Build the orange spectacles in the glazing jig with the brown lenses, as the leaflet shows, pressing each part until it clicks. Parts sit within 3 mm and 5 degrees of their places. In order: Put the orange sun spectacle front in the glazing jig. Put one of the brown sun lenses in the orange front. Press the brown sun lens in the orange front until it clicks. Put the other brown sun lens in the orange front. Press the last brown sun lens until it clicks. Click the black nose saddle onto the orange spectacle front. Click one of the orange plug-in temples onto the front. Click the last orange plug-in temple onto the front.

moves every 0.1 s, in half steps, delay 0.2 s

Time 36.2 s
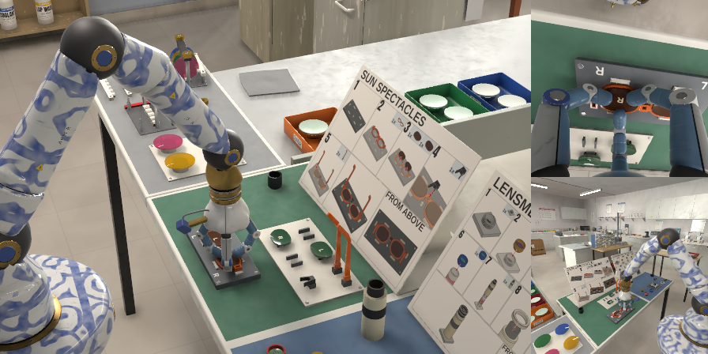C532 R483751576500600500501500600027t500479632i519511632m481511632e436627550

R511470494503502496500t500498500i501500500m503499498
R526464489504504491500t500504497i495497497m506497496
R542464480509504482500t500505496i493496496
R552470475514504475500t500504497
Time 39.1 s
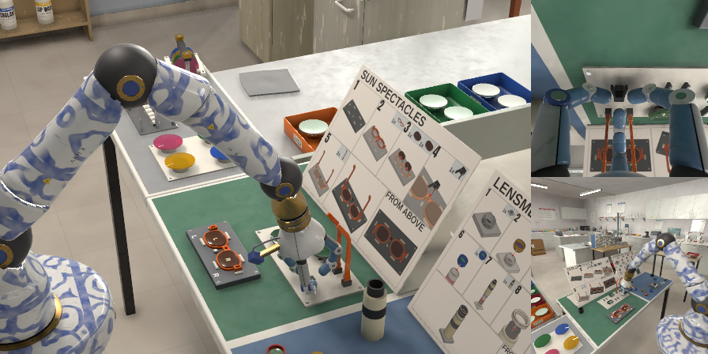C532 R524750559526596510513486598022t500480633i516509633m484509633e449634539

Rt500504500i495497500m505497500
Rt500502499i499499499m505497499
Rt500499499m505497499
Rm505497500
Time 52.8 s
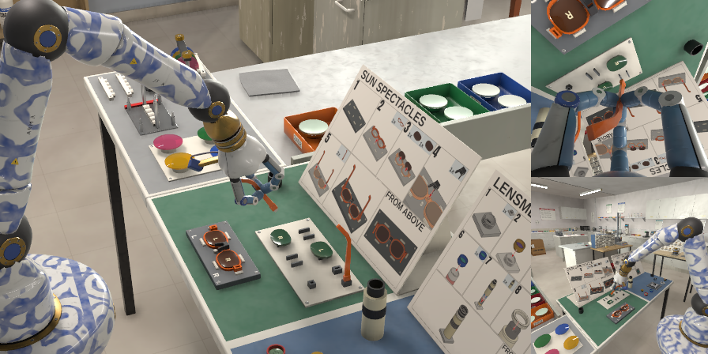C532 R498720589534592521551463578002t500490633i509505633m494504632e418617543

R448518530478498532500
R445526533477498530500
R447534533477498526500
R455538526484498517500t500524475m525485470
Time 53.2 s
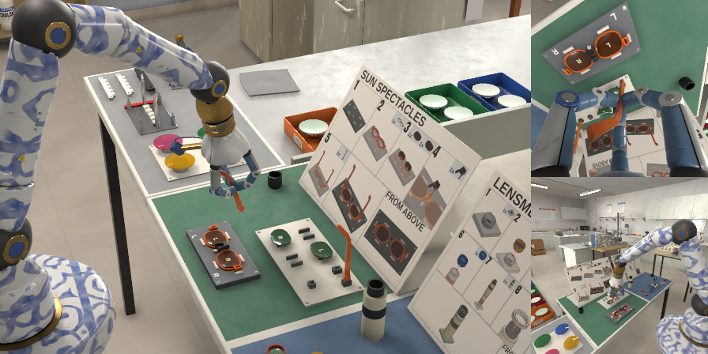C532 R484724596510599506555489583002t500490633i509505633m494504632e420621553

R468534517491500509500
R486520507497500504500
hold
R500500500
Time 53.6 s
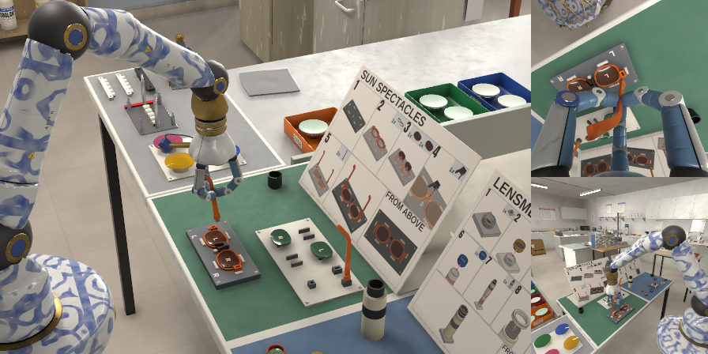C532 R475731601500600496555503583002t500490633i509505633m494504632e422625560

hold
R500500500
R496506497500506496500
R492510498497510490500
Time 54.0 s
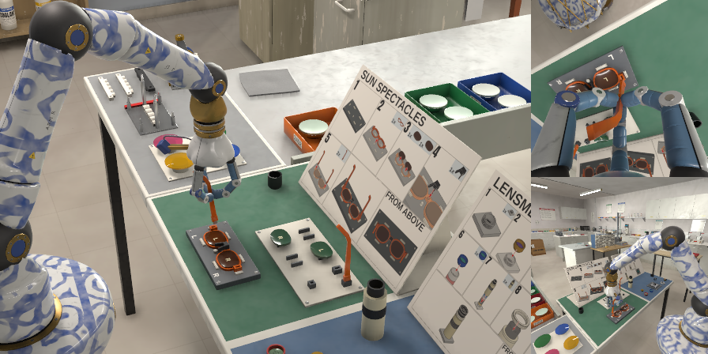C532 R475731601500600497555503583002t500490633i509505633m494504632e422625560

R492510498497508490500t500524474i470483464m525486471
R496506500
R499506498
R502508499
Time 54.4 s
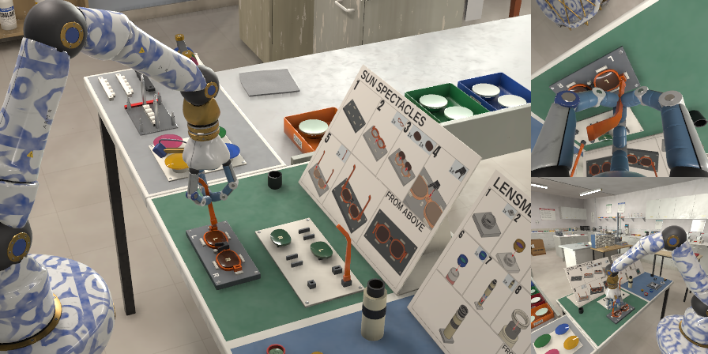C532 R474733601505600495559501581002t500490633i509505633m494504632e420625561

R502512499
R502516499
R502522499m525486472
R502526499t500523477i471483465m526485468
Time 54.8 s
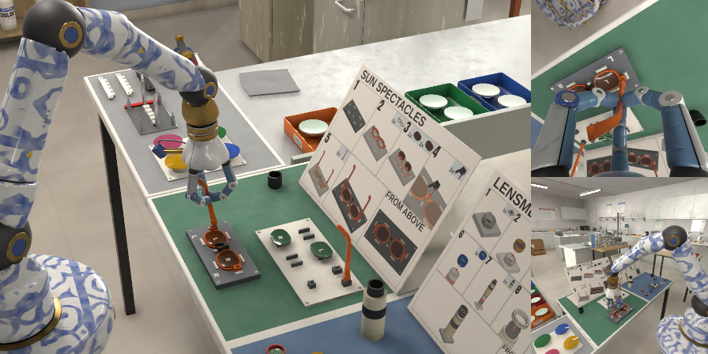C532 R474733601505600496559501581002t500490633i509506633m494504631e420624561

R502530499
R504534500
R507536501
R505526502t500523479i469486469m521487474
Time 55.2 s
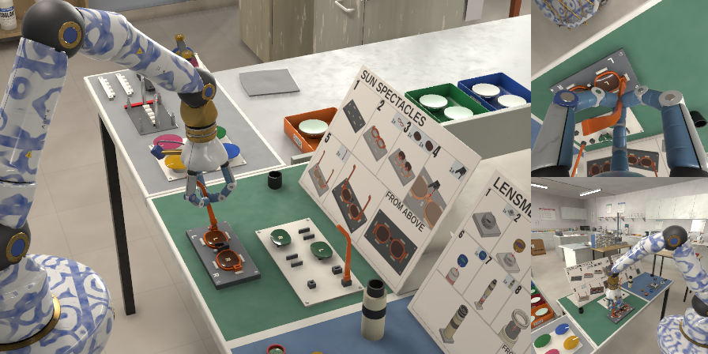C532 R473735601505600496559501581001t500490633i510504631m496502629e420625561

hold
hold
hold
R504516500
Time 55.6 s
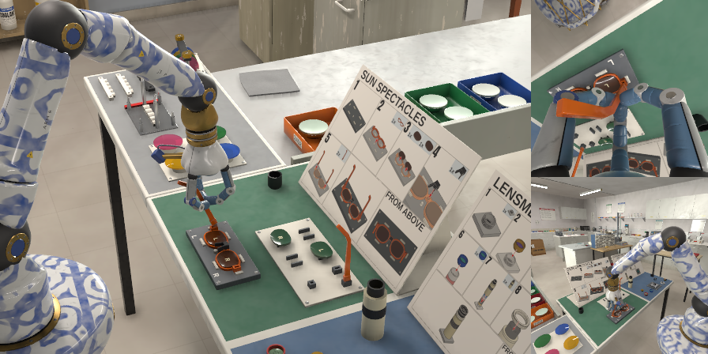C532 R473736601505600495559501581000t500490631i512502630m499502628e421625562

R502508499
R502502499
R502498499
R503494501500502504500
R504492503498504510500
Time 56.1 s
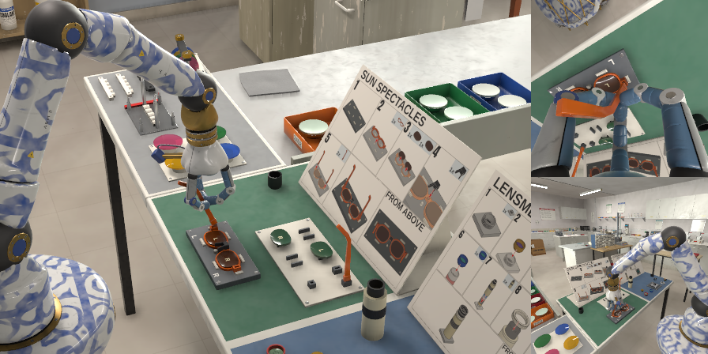C532 R473736600505600495559501581000t500490632i512502630m499502628e420625561

R508494502496504518500
R510498502495506525500
R514500501494508531500
R515500503492510532500
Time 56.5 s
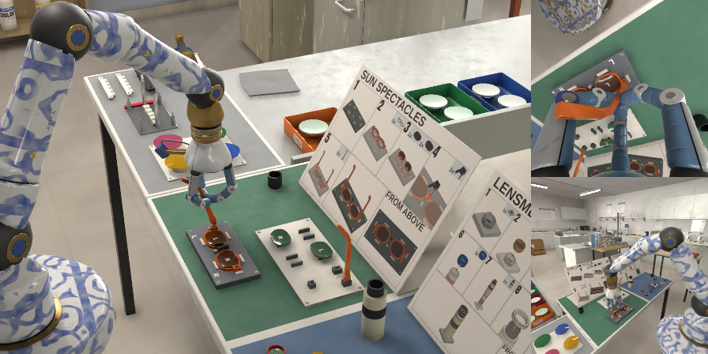C532 R474734601496600493561508579000t500491633i512502631m499502629e425628563

R514502504494508531500
R512502501495506525500
R508500498497504515500
R503500501
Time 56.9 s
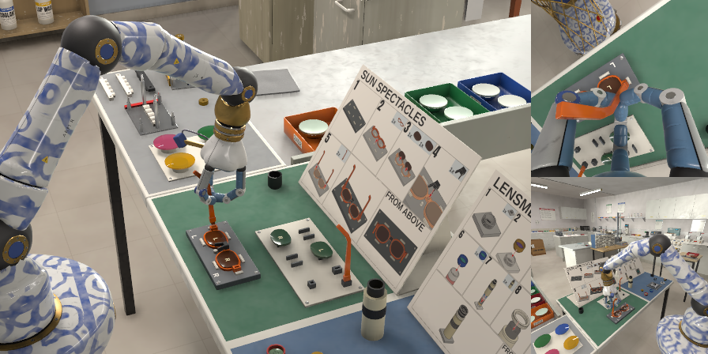C532 R476734601474596489562525574000t500491633i512502631m499502629e435636566

hold
hold
R500500500496496497500
R501502502494492494500
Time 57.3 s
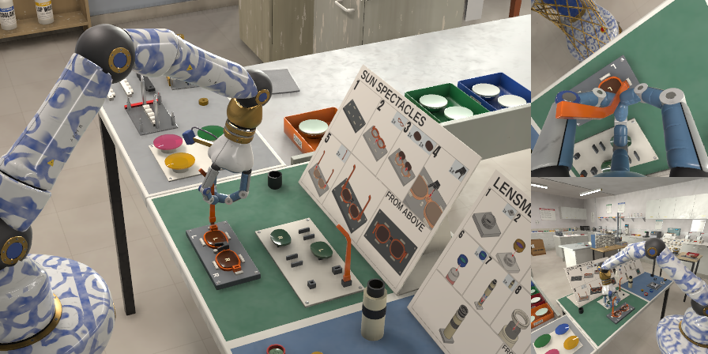C532 R477734601469595489562529573000t500491633i512502631m499502629e437638567

R501504502494492494500
R500504500
R500504500
R500506500
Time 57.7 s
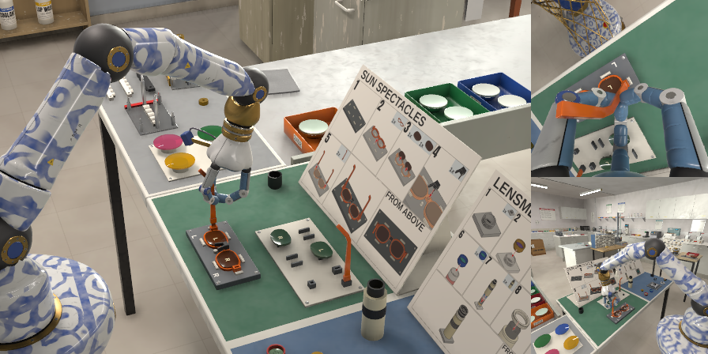C532 R477735601473595485559529575000t500491633i512502631m500502629e436638568

R500506500
R499504498
R499502498
hold
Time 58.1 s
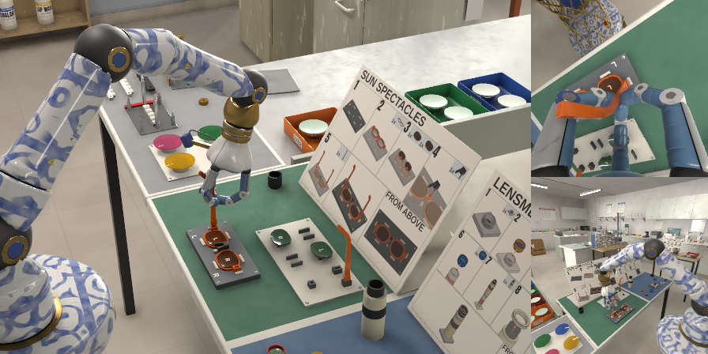C532 R477736601473595484559529575000t500491633i512502631m500502629e436638568

hold
R500502500
R500506500
R500510500
R500512500
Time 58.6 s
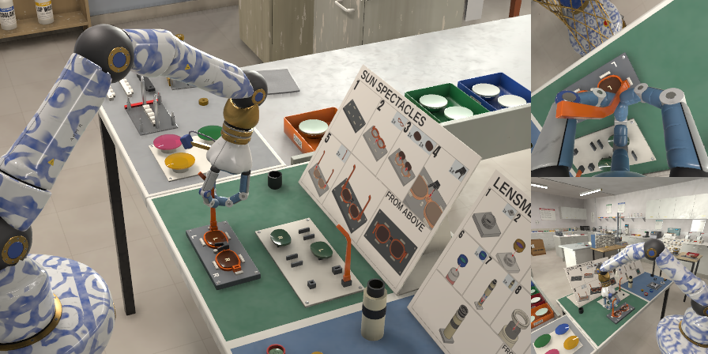C532 R477737601473595484559529575000t500491633i512502631m500502629e436639569

R500518500
R500522500
R499524498
R497526499
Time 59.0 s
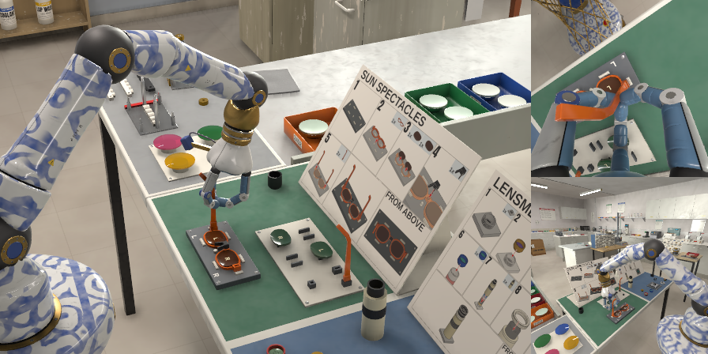C532 R477737601473595485559529575000t500491632i512502631m500502629e437639569

hold
hold
R497518499i469486470
R497512499t500515486i476490480m512491484
R499508498t500500496i493499495m495501498
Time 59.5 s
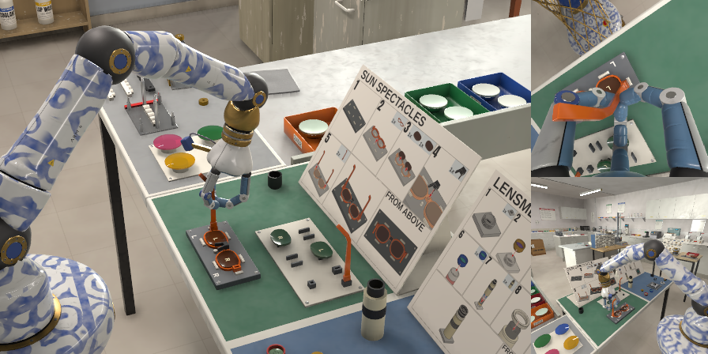C532 R477738601473595485559529575000t500490632i513502630m500502628e437639569

R499504498t500488501i507507502m482509504
R499502498t500486502i509509503m481510505
R500498500t500486503i511511504m485508505
R503496501t500495500i504506502
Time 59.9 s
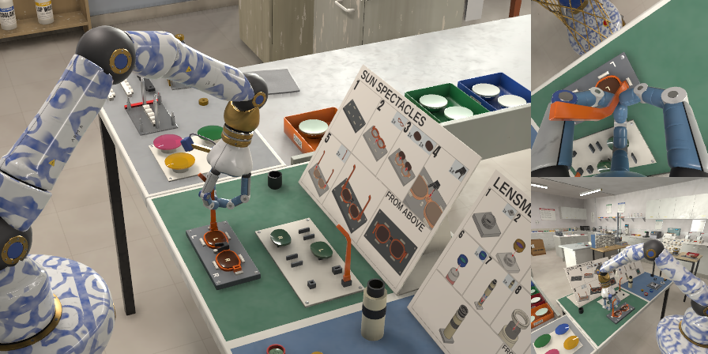C532 R477738601473595484559529575005t500487630i512502629m495504627e437639569

R508496498
R522496495t500502499i499500500
R536490492t500501500
R557474488502500499500
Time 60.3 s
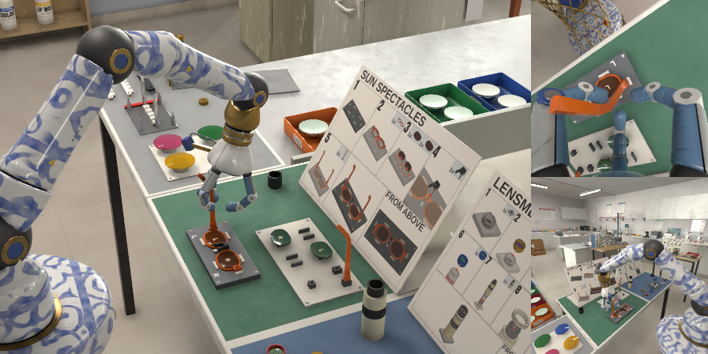C532 R478737601473595484559529575031t500476632i521512633m480512632e438640569

R568458482504500495500
R560450477510500485500
R546450476515500474500e472452468
R533456476519500467500e455440463
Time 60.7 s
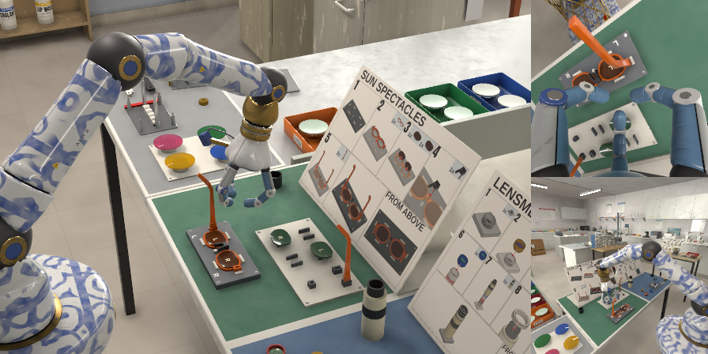C532 R490731598475596486560526576030t500477632i520512633m480512632e441640565

R526466477521500466500
R525472478521500466500
R524474476519500467500
R524476476518500466500
